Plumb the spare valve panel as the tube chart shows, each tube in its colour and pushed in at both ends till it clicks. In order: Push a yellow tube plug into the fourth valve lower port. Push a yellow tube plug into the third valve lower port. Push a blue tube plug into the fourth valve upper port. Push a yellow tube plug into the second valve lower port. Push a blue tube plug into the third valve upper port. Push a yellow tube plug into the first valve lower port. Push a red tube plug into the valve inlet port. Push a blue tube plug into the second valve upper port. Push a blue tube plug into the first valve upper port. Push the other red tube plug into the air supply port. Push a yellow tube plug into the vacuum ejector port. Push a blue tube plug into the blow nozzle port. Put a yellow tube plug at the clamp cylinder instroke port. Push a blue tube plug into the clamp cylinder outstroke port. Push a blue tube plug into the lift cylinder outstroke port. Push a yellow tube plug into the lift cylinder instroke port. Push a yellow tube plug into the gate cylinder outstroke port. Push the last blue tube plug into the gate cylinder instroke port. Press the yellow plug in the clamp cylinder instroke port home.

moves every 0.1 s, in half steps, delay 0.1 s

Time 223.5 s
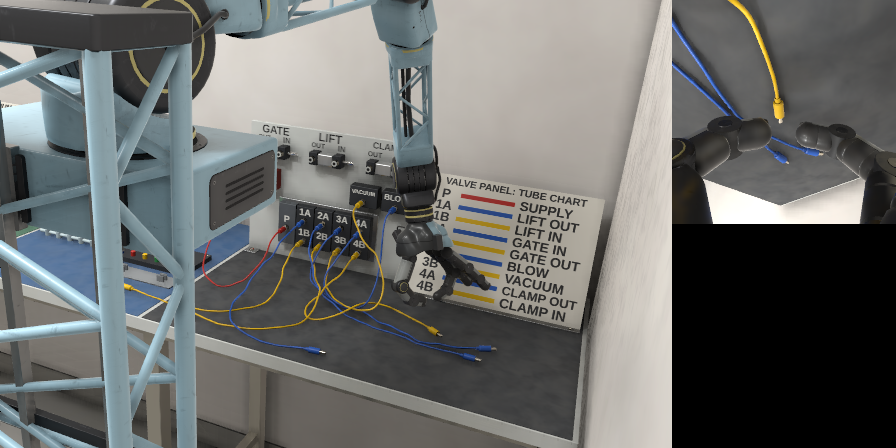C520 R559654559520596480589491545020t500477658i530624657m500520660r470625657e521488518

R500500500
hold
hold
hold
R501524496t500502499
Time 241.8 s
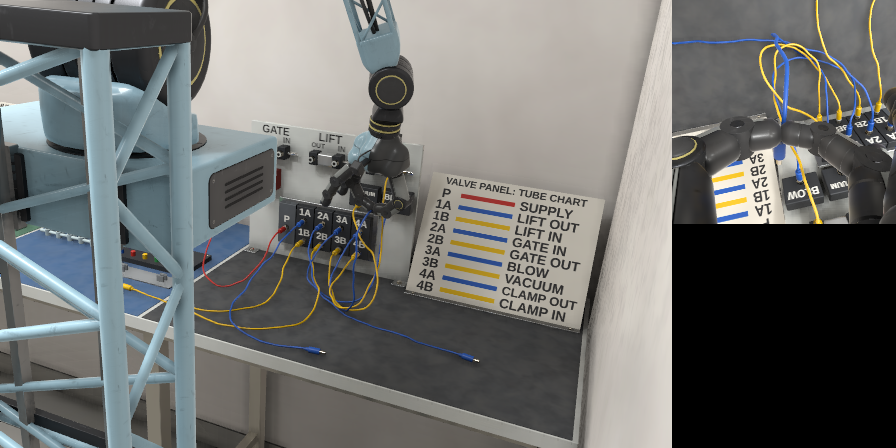C520 R523603564496597523416484551000t500486658i530596676m500505661r470596675e478437513

R457470617499474504500t500513492i500497501m500480486r500498501
R475484609499482504500t500511494i500497501m500483489r500497501
R499498590500490502500t500509495m500485491e496546532
R514506571500494502500t500511494m500483489r500499500
R514508545502498500500t500510494m500485490
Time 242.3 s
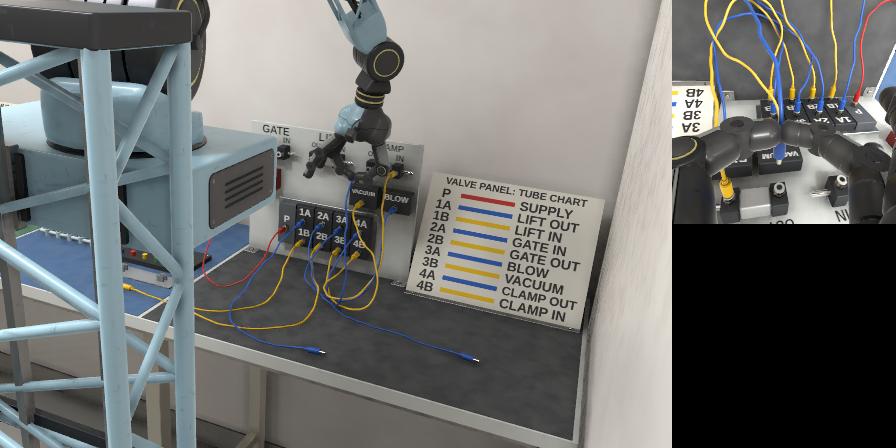C520 R514597592489598519408483534000t500486659i530593677m500506662r470593677e466446522

R508506518i500501500r500501500
R501500504t500511493m500483488
Rt500509495m500486491
hold
hold
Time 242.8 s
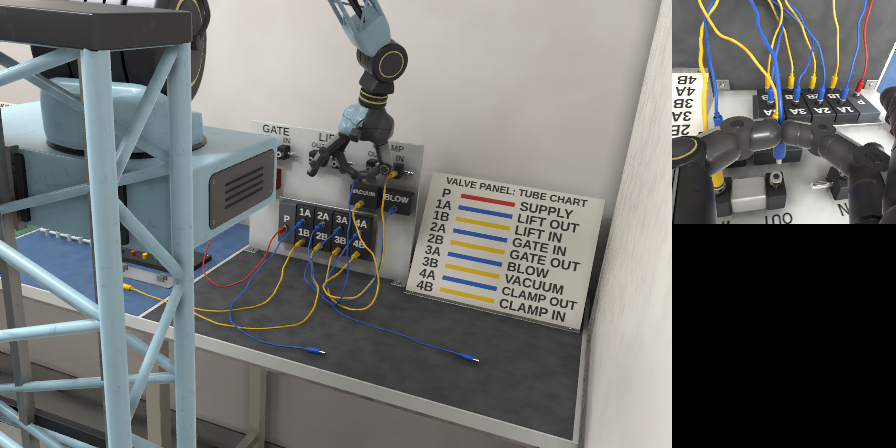C520 R516598598489597520407483533000t500486659i530594677m500506662r470594677e467450524

Rr500501500
R502498500
R506496508
R510494517502502499500
R510496519
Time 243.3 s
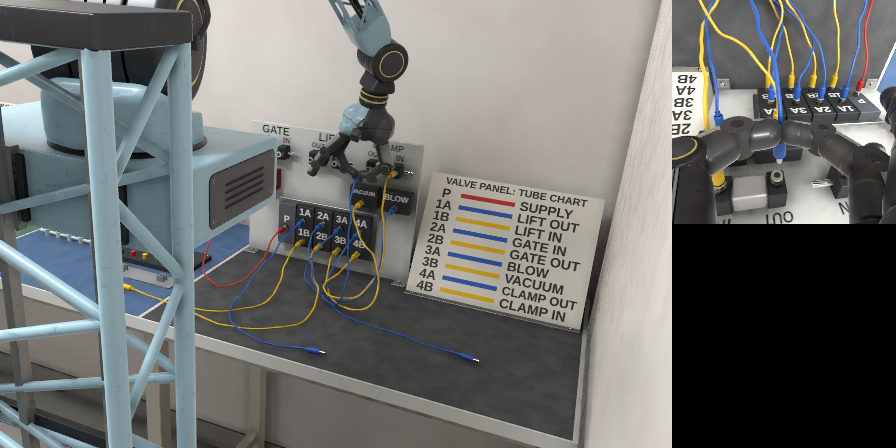C520 R516598598489597520407483533000t500486659i530594677m500506662r470595677e467450524

R506498516
R505502514
R505502514
R503502511
R502498507
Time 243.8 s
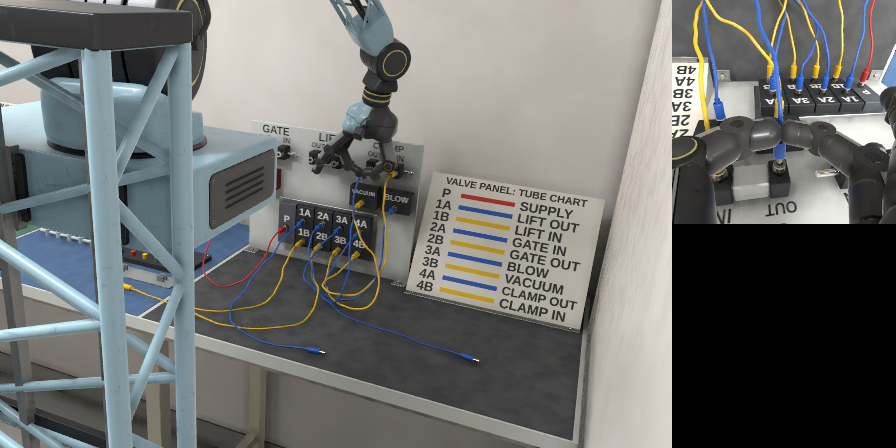C520 R518598603490597521408483534000t500486659i530594677m500506662r470595677e467452526

R503498505
R503498505t500510494m500484489
Rt500512492i500501499m500481487
R501498504t500513491m500479485
Rt500515490m500477483
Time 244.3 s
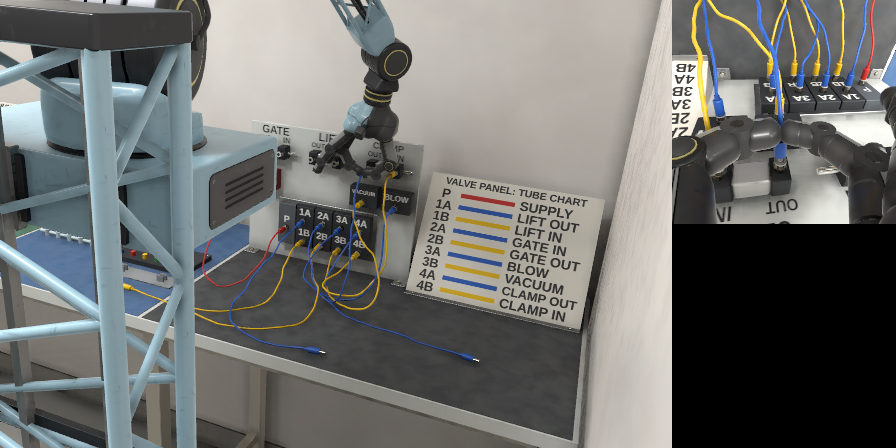C520 R519598603490597521408483534000t500486659i530594677m500506662r470595677e468453526

Rt500516489m500475481
R501500504504500499500t500517489m500474480
R499500506518504494500
R499498506530506489500
R503496505523504491500
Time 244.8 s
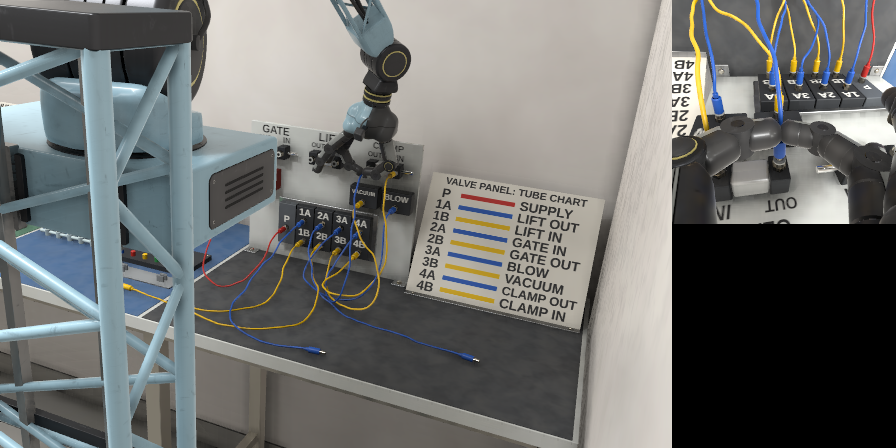C520 R519598604491596525408482534000t500486659i530595676m500505662r470595677e469451525

R507496512
R508500518
R507498520
R508498516
hold
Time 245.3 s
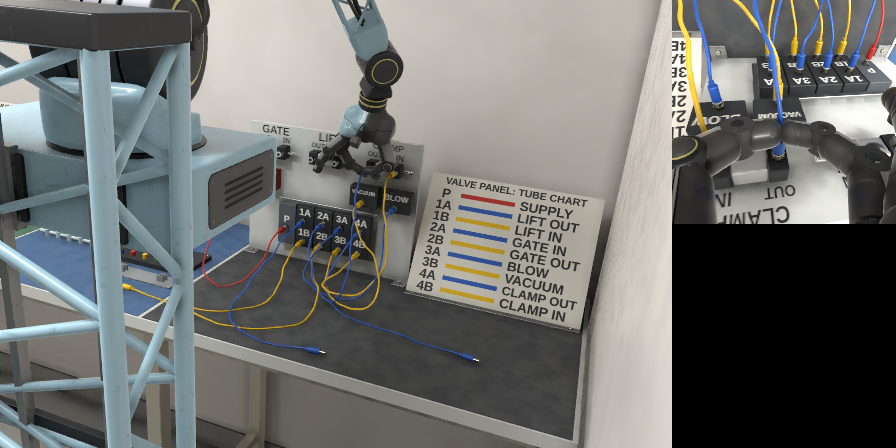C520 R519598606495594535408483534000t500486659i530595676m500505662r470595677e472448522

R501498502
R498498493
R498498491
hold
hold
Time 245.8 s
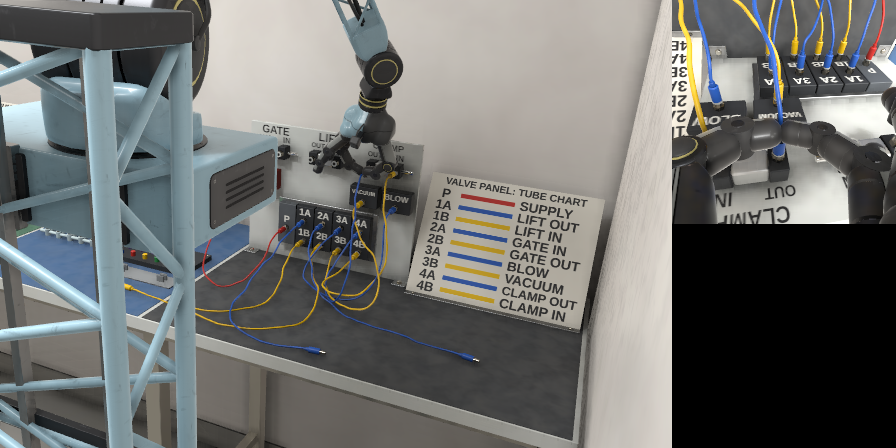C520 R519598605495593535408483534000t500487659i530595676m500505662r470595677e472447522

hold
Rt500514490i500503499m500478483r500504498
Rt500504495i500514493m500493492r500515492
Rt500494498i500522487m500510497r500519489
Rt500491500i500517489m500515498r500523484
Rt500490501i500515489m500516500r500517487
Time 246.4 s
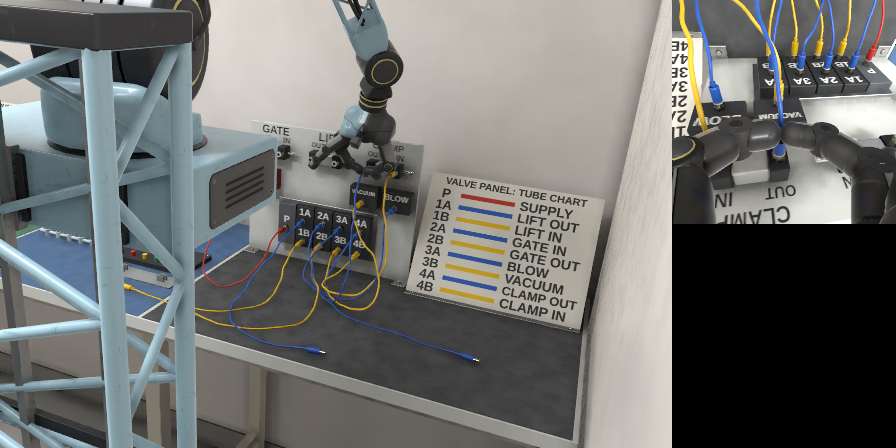C520 R519597605495594535407483534001t500484657i530612667m500509659r470611668e472447522

Rt500494500i500511491m500509501
Rt500498500m500502501
hold
Ri500501499
hold
hold
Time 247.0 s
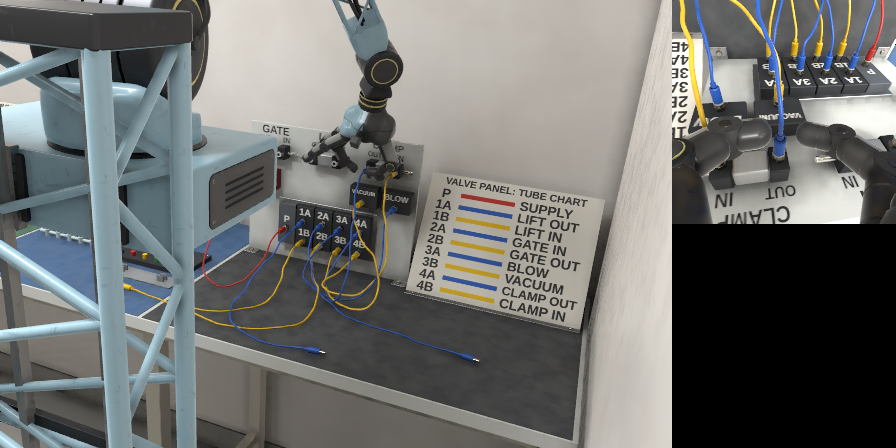C520 R519597605495594535407483534020t500477658i530624657m500520660r470624657e472447522

hold
R498490493500502500500
R493476480500504500500
R483460459500514500500e479448468
R474450436498530500500e459432457
R467476416498542500500e450440461
R462520404496548499500e461462476
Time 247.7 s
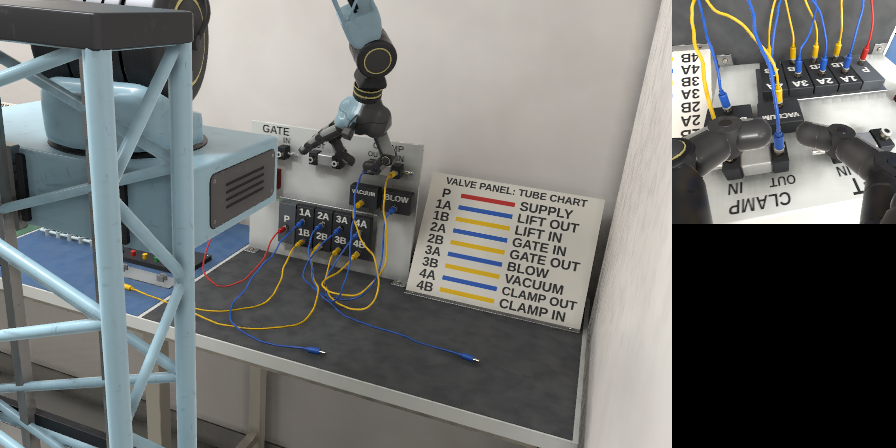C520 R516591597499594535412483543020t500477658i530624657m500520660r470624657e468438516

R468548412494542499500
R480544438496530499500
R488534456498522500500
R486532464498518500500
R486532464498516500500
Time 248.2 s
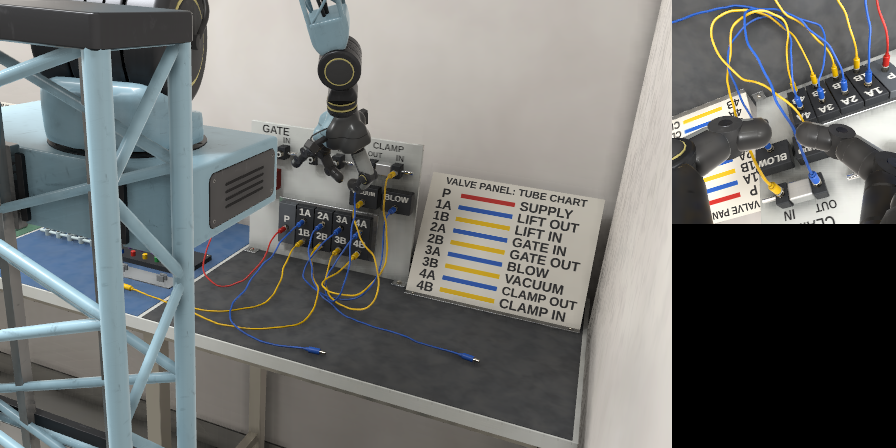C520 R510598579511594532430484569020t500477658i530625657m500520660r470624657e466432512

R486532464498516500500
R490528465498516501500
R488524472498512501500
R487520478500510500500
R492520475500512498500
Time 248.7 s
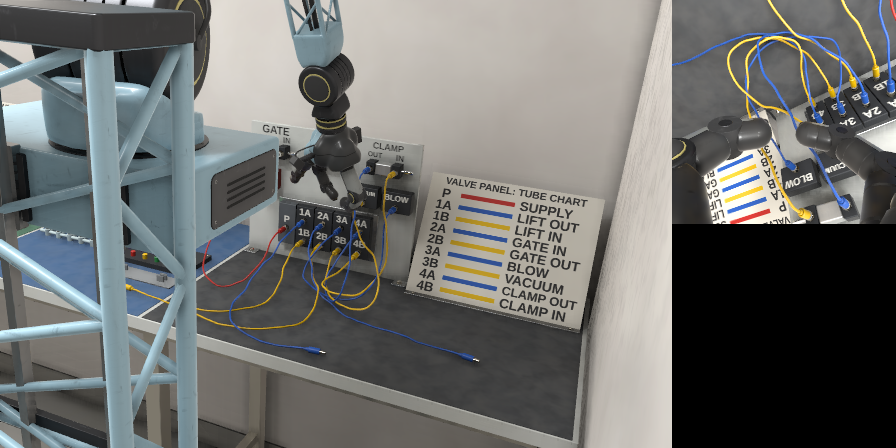C520 R507605571514595529440485579020t500477658i530625657m500520660r470624657e466434513

R494520474500512498500
R492520475498512500500
R491522477498512500500
R490530467498516500500
R479548443498526500500
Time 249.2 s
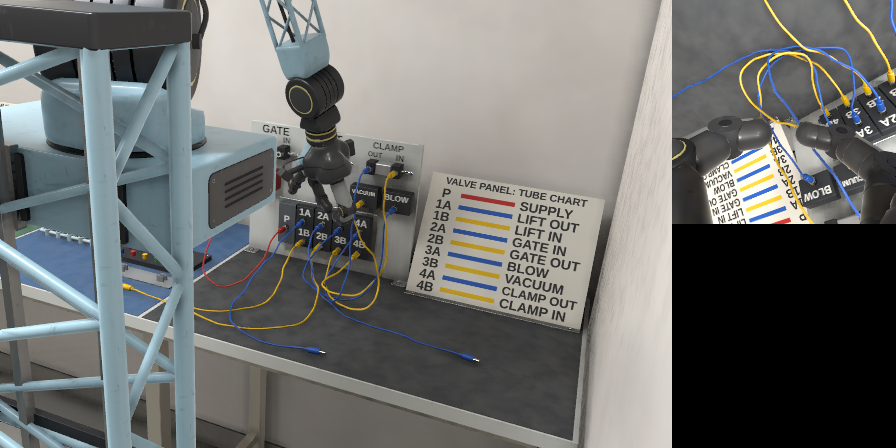C520 R505610564518595527449486585020t500477658i530625657m500520660r470624657e453439519

R470566421496538499500
R466578409496544499500
R467582406498546501500
R468586404498546501500
R468586410496548501500
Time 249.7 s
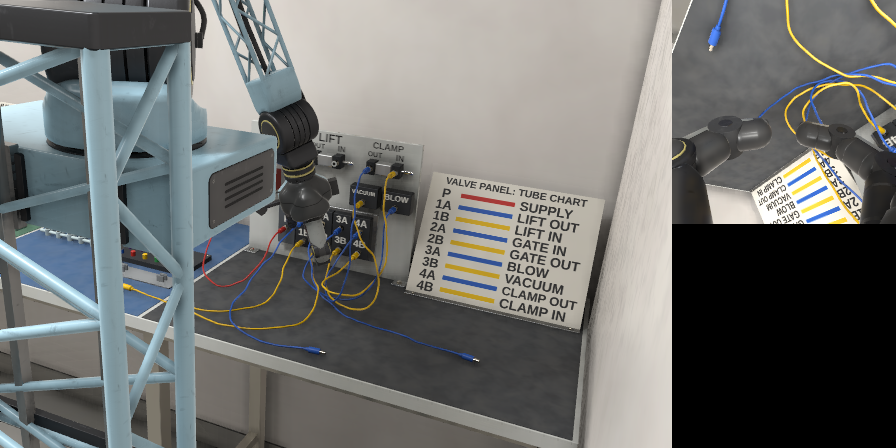C520 R498626545524595518478487597020t500477658i530625657m500520660r470624657e434455528

R471592425496546501500
R479594443496544501500
R490580467498534501500
R495556486500522502500
R499526496
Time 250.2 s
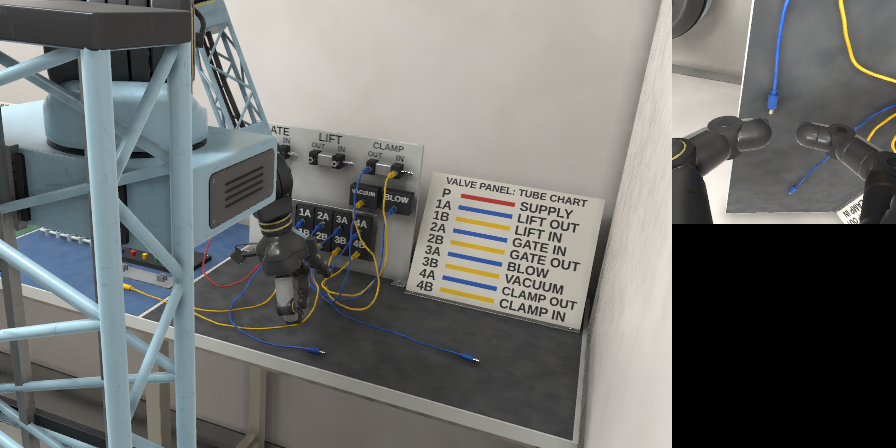C520 R492649528528596505517490598020t500477658i530625657m500520660r470624657e428476536

R500508500500502500500
hold
hold
R508524500498504500500t500502500m500498500
R515552499498510500500t500502499i500500501m500497499
